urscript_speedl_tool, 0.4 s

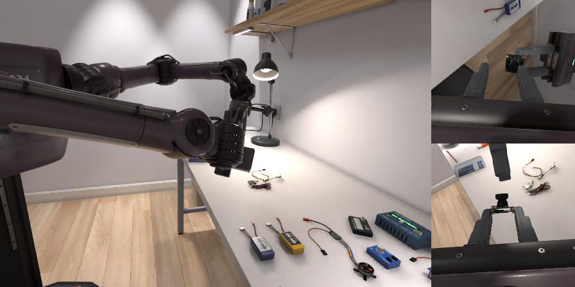R 42 215 570, 11 47 88, 97 13 -20, 31. L 64 197 642, -13 67 -74, -8 -75 -66, 40. Camera 1114, 1 29 96, 100 -4 0

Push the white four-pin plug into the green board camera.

speedl(in_tool([0.001, 0.000, 0.004, -0.03, 0.05, 0.13]), a=5) # right
rq_move(203) # right
speedl(in_tool([0.071, -0.147, -0.069, 0.56, -0.04, 0.35]), a=5) # left
rq_move(215) # left
